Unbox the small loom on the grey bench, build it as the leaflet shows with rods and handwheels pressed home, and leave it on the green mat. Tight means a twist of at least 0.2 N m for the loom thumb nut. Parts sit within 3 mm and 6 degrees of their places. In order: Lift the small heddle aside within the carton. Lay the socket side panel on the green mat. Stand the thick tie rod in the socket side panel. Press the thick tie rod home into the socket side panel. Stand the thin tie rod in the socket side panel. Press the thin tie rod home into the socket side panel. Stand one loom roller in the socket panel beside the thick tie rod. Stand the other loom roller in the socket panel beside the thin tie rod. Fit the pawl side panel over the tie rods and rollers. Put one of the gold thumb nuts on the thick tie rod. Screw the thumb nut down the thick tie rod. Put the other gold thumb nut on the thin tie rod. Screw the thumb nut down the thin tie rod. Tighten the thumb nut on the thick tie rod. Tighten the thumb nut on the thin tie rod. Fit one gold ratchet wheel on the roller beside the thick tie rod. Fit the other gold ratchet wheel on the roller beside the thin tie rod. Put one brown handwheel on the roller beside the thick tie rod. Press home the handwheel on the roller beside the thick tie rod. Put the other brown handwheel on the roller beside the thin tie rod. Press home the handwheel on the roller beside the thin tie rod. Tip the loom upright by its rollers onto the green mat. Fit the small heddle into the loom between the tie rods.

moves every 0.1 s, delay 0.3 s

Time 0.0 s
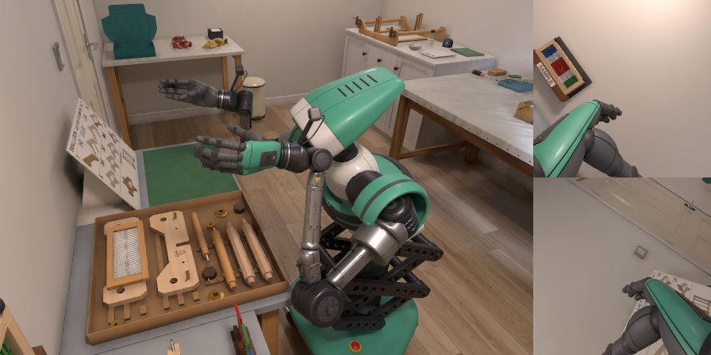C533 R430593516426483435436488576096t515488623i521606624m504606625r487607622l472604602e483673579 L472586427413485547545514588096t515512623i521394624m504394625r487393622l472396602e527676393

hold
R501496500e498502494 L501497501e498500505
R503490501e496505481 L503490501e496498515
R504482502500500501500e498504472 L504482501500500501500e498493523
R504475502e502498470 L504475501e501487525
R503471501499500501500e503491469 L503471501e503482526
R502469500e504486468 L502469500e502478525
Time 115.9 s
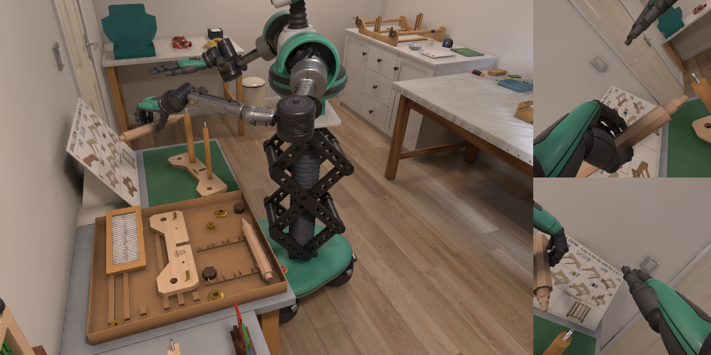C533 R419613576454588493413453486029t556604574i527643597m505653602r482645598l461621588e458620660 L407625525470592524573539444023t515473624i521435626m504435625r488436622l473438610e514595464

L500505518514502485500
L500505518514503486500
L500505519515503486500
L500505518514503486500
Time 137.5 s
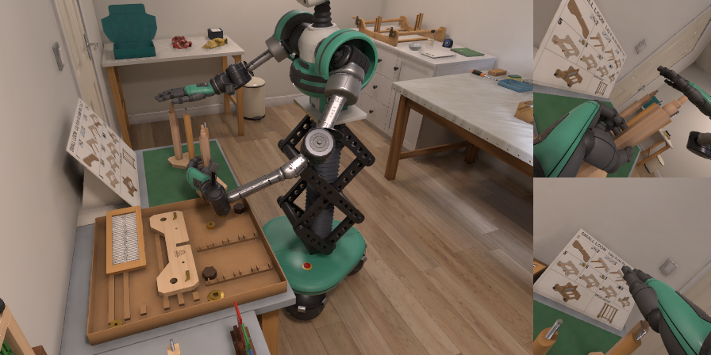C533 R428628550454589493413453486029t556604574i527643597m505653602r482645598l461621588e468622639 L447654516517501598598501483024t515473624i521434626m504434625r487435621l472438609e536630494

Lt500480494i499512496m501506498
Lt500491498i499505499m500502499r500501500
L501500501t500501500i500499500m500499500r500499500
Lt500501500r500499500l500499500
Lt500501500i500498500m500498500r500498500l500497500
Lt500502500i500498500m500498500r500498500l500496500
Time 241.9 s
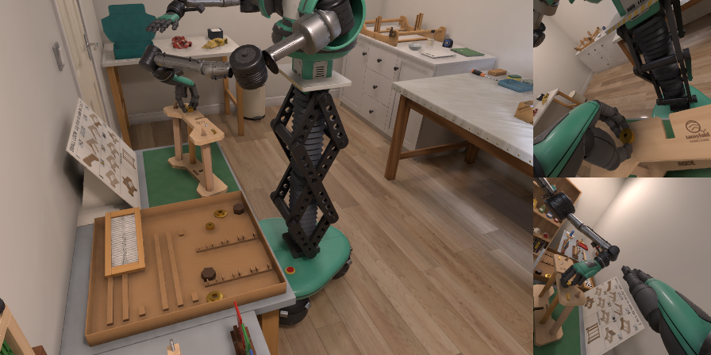C533 R405584620490588453484452414029t556604574i527643597m505653602r482645598l461621588e481559708 L429625560502600501432502427018t515468624i524433625m506438624r490457556l478458551e485574514

Lt501494498i499506498
L500500498500502500500t501498500i500502500m500501500
L500501498500503500500t500501500i500499500m500499500
L501501498499495500500t500502500i500499500m500499500
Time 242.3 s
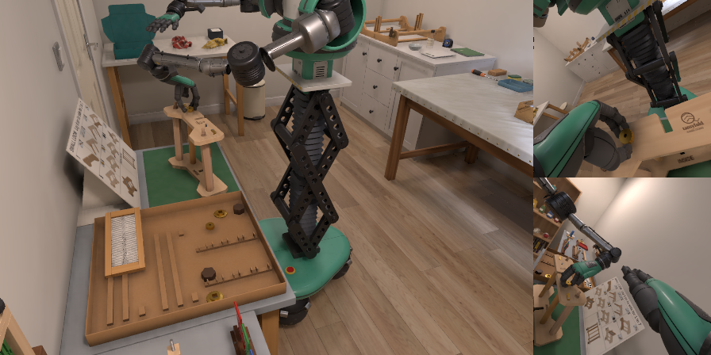C533 R405584620490588453484452413029t556604574i527643597m505653602r482645598l461621588e481559708 L429625559502600501429502429018t514468623i524433625m506438624r490457556l478458551e484574515

L501501498499482500500t500502500i500498500m500498500e509504482
L501501497499463500500t501503500i500498500m500497500
L501501498499449500500i500497500
L501501498499441500500
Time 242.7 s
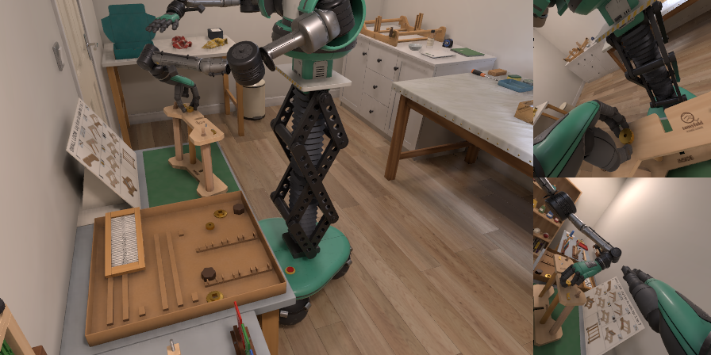C533 R405584620490588453484452414029t556604574i527643597m505653602r482645598l461621588e481559708 L429625559502600500435501424021t514470623i524431626m506437624r490457556l478458551e485574513

L501501500499439500500t500502500
L500500500500439500500i500497500e539509463
L500500501500441501500t500500501
L500501500499442501500e530514484
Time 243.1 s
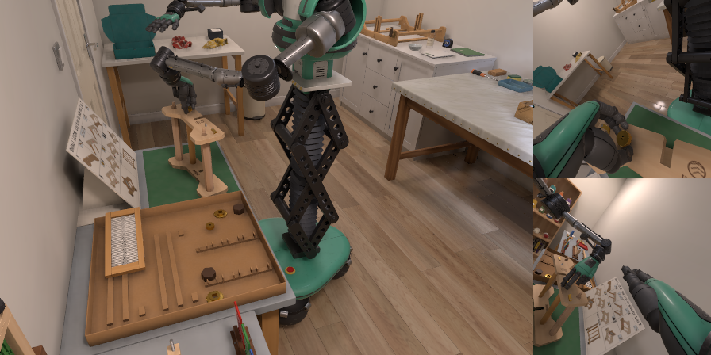C533 R405584620490588453484452413029t556604574i527643597m505653602r482645598l461621588e481559708 L429625558503600499504499400026t515473624i524430625m506433624r490457556l478458551e499581497

L501501500499442501500t500499500i500497501m500503499
L501501500500440501500m500504499
L500501499499439501500m500505499
L499501498499439500500i500497501m500507498
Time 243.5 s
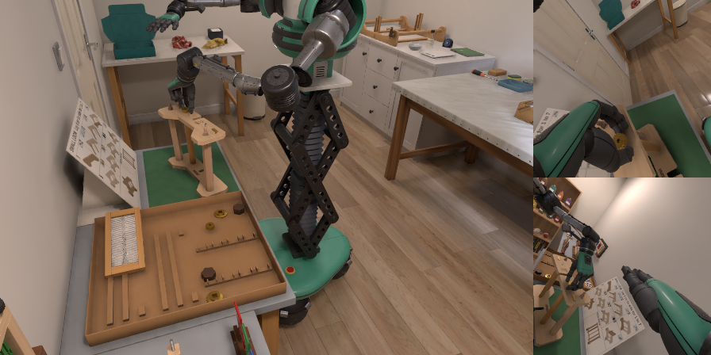C533 R405584620490588453484452414029t556604574i527643597m505653602r482645598l461621588e481559708 L429625559503600499574497433028t515473624i524429625m506431625r490457556l478458551e510585490

L499501497499439500500m499508498
L501501497499444500500m499509498e481513533
L502501498498453500500i500501500m500504499r500502507l501502506
L502501498498471500500t500497501i500506500m501500500r500503510l501503509
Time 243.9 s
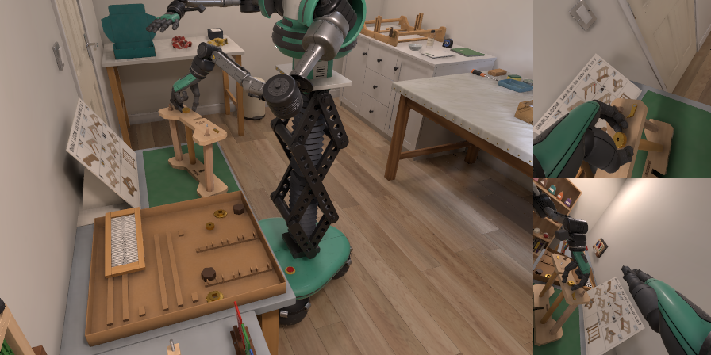C533 R405584620490588453484452414029t556604574i527643597m505653602r482645598l461621588e481559708 L429625559503600501600497510028t515472624i524428626m507430625r490457556l478458551e508593498

L502501500499489500500m500498500
L501500500500508500500t500497500i499506499
L500501500501523500500i499503499m500501500
L500501500502538500500t501491497i499505498m500506498r500499499l500499499e516489469
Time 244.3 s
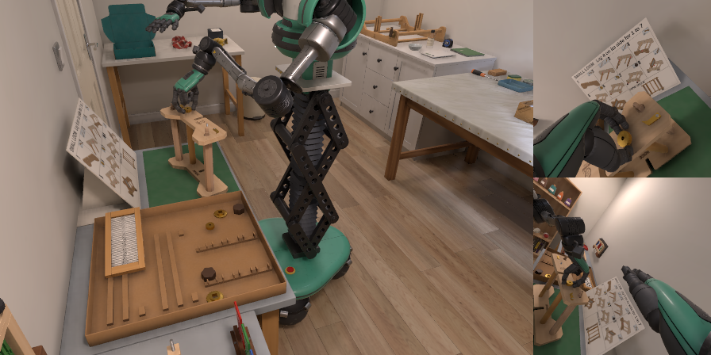C533 R405584620490588453485452413029t556604574i527643597m505653602r482645598l461621588e481559708 L429625558502600500586498551024t515471625i524432626m507432625r490460565l479461559e503595506

L501501500502549500500t501483494i499508498m500509497r500500497l500500497
L501501500502556500500t500479493i499510498m499509497l501500497
L501500500502556501500t500481493r500500497l501500497
L500500500502540501500t499481493r500500497
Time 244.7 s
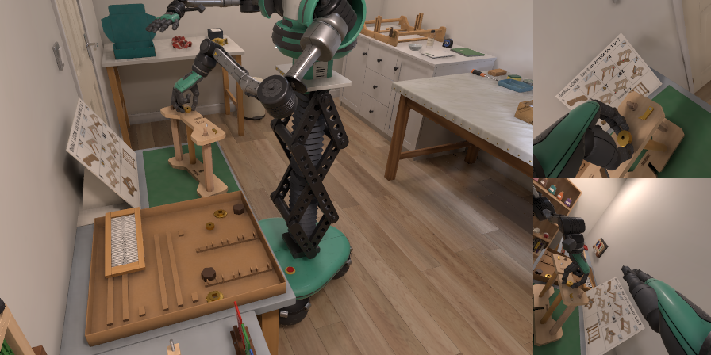C533 R405584620490588453484452414029t556604574i527643597m505653602r482645598l461621588e481559708 L429625559503600499600497506020t517469624i523434625m506434624r490460564l479461558e508591497

Li499510497r500500497l500500498
L500500500r500500497l500500498
L501500500501500500500
Lr500499497l500499498
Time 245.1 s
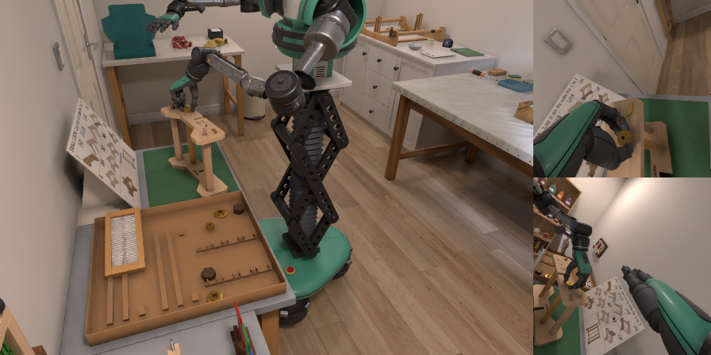C533 R405584620490588453484452413029t556604574i527643597m505653602r482645598l461621588e481559708 L429625559502600499588498453019t516468624i524434625m505434624r491460561l479461555e511586489

L501500500501501500500
L500500501501506499500
L500500501501514499500r499499499l500499499
L500500501501529499500
